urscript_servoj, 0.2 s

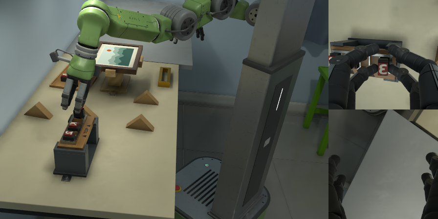R joints -17 -42 70 82 56 -143 3, 365 -109 97, 0 -1 -100, 34 94 -1, 126, tips 18 -74 147, 18 74 147, -18 74 147, -18 -74 147. L joints 82 -16 78 45 35 -109 82, 150 689 134, 4 28 -96, 63 -75 -19, 12, tips 18 14 147, 18 -14 146, -18 -15 147, -18 15 147. Torso joints 747. Base. Camera -592 1201 672, 54 -67 -52, -74 -66 9
servoj([-0.3002, -0.7268, 1.2147, 1.4377, 0.9790, -2.4982, 0.0555]) # right
rq_move(0) # right
set_thumb([0.018, -0.074, 0.147]) # right
set_index([0.018, 0.074, 0.147]) # right
set_middle([-0.018, 0.074, 0.147]) # right
set_ring([-0.018, -0.074, 0.147]) # right
servoj([1.4340, -0.2762, 1.3550, 0.7806, 0.6180, -1.9042, 1.4311]) # left
rq_move(230) # left
set_thumb([0.018, 0.014, 0.147]) # left
set_index([0.018, -0.014, 0.146]) # left
set_middle([-0.018, -0.015, 0.147]) # left
set_ring([-0.018, 0.015, 0.147]) # left
set_torso([0.747])
set_base([0.000, 0.000, 0.0000])

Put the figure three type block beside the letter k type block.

servoj([1.4299, -0.2740, 1.3514, 0.7790, 0.6141, -1.8996, 1.4319]) # left
rq_move(231) # left
set_middle([-0.018, -0.008, 0.144]) # left
set_ring([-0.018, 0.008, 0.145]) # left
set_base([0.000, 0.000, -0.0001])
